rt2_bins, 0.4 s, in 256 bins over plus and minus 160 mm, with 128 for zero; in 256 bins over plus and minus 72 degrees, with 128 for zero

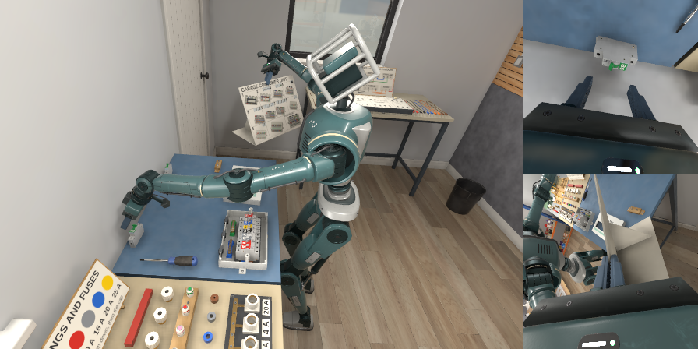R 383 -478 381, 8 76 -65, 72 -50 -49, 3. L 719 391 107, 49 6 -87, -10 99 0, 63. Base. Camera 163 1024 847, 11 -81 -58, -98 -18 6

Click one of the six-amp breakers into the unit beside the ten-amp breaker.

0 128 128 128 128 128 128 243 128 128 123 128 128 128 109 128 128 128
